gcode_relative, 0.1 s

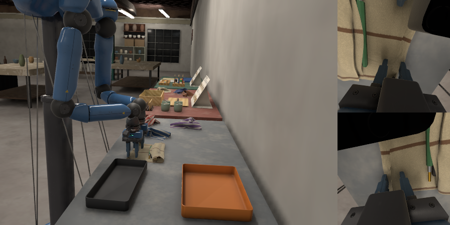R 288 -90 813, 0 0 -100, 100 0 0, 30. L 297 42 814, 0 1 -100, -100 0 0, 31. Base. Camera 523 -1439 1342, -4 97 -22, 100 5 4

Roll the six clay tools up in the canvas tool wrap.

T1 G91 G1 X1.3 Y-0.1 Z-0.3 A0.0 B0.0 C0.0 S27.3
T2 G91 G1 X0.6 Y0.2 Z0.1 A0.0 B0.0 C0.0 S26.7
